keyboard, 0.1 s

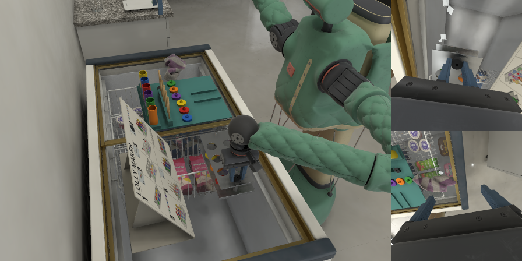R -189 633 1605, 0 100 0, -32 0 95, 110. L 136 839 702, 0 100 0, -98 0 -21, 25. Base. Camera 906, 0 67 74, 100 0 0

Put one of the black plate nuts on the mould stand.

L> e12 x25
